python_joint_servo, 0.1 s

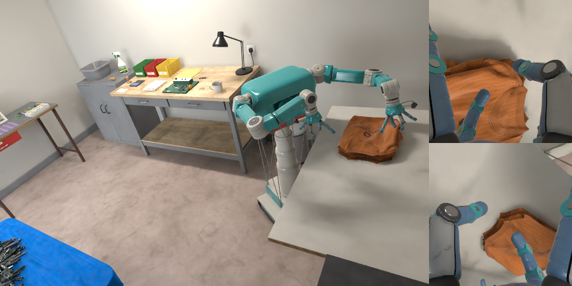R joints 88 32 -56 99 89 -99 -31, 428 -31 1031, 8 12 -99, -43 90 7, 44, tips 0 -29 124, 95 0 110, 0 29 123, -96 0 109. L joints 72 53 -47 77 -111 92 19, 613 326 990, 30 3 -95, 93 -25 28, 43, tips 0 28 123, 90 0 114, 0 -29 123, -92 0 112. Torso joints 414. Base. Camera 1607 -862 2000, -82 19 -54, 36 90 -23
right.servo_j([1.532, 0.556, -0.972, 1.727, 1.555, -1.730, -0.545])
right.gripper.move(0.044)
right.move_thumb(0.000, -0.029, 0.124)
right.move_index(0.095, 0.000, 0.110)
right.move_middle(0.000, 0.029, 0.123)
right.move_ring(-0.096, 0.000, 0.109)
left.servo_j([1.251, 0.930, -0.823, 1.342, -1.931, 1.599, 0.331])
left.gripper.move(0.043)
left.move_thumb(0.000, 0.028, 0.123)
left.move_index(0.090, 0.000, 0.114)
left.move_middle(0.000, -0.029, 0.123)
left.move_ring(-0.092, 0.000, 0.112)
torso.move(0.414)
base.move(0.000, 0.000, 0.000)

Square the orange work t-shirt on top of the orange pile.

right.servo_j([1.533, 0.556, -0.971, 1.729, 1.555, -1.731, -0.542])
right.move_thumb(0.000, -0.029, 0.123)
right.move_index(0.097, 0.000, 0.107)
right.move_ring(-0.095, 0.000, 0.109)
left.servo_j([1.250, 0.932, -0.822, 1.347, -1.930, 1.599, 0.333])
left.move_index(0.094, 0.000, 0.110)
left.move_ring(-0.096, 0.000, 0.108)
base.move(0.002, 0.004, -0.067)
